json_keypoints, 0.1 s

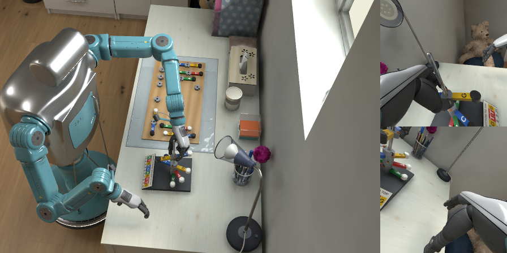R 492 -263 118, 0 0 -100, 100 0 0, 96, tips 15 -12 123, 21 106 124, 4 106 125. L 566 -9 170, -20 -38 -91, -89 45 0, 13, tips 15 -26 124, 15 -65 125, 6 -45 63. Base. Camera 877 -816 1630, -17 54 -82, 94 34 3
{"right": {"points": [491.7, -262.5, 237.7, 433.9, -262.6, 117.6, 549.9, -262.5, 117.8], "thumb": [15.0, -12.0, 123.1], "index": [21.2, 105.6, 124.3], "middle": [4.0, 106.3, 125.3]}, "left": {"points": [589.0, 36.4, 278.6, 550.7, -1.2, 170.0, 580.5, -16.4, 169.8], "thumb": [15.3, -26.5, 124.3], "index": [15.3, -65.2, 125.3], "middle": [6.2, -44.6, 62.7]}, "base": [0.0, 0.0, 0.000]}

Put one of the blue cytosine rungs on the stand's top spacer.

{"right": {"points": [491.5, -262.6, 238.1, 433.8, -262.7, 118.0, 549.8, -262.5, 118.3]}, "left": {"points": [588.7, 36.4, 246.4, 556.7, -4.2, 137.7, 574.6, -13.3, 137.6], "thumb": [17.2, -47.0, 118.5], "index": [18.6, -46.3, 118.6], "middle": [6.2, -44.7, 62.7]}, "base": [-0.2, 0.2, 0.000]}
